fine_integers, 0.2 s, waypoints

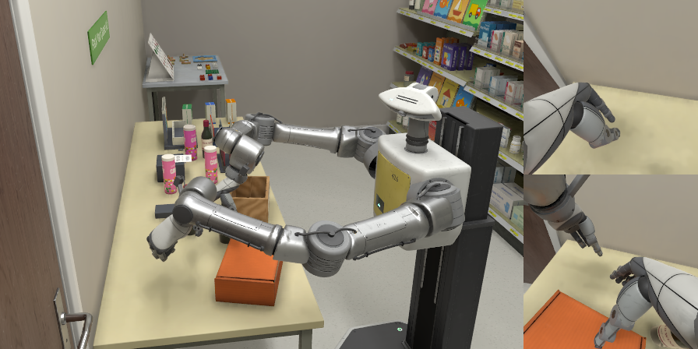R 662 35 150, -4 36 -93, 94 -29 -15, 104, tips 9 -10 133, 25 112 135, 7 113 135, -11 113 131. L 816 77 135, -8 -57 -81, -88 -34 32, 5, tips 16 -36 134, 17 -67 137, 7 -47 80, -11 -44 71. Base. Camera 845 1355 907, -21 -89 -41, -97 23 -1
66204,3489,14988,-22824,-16380,-2534,10370,878,-981,13311,2511,11235,13482,665,11257,13504,-1125,11319,13139,81607,7722,13523,21730,-13485,3355,482,1616,-3594,13394,1675,-6705,13671,683,-4688,8030,-1103,-4362,7099,0,0,0

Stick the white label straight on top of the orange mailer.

66222,3477,14972,-22832,-16386,-2528,10370,894,-939,13336,2515,11252,13524,663,11261,13499,-1187,11247,13150,81627,7714,13495,21725,-13481,3354,458,1606,-3624,13387,1668,-6697,13670,680,-4683,8035,-1107,-4381,7075,2248,-4368,661
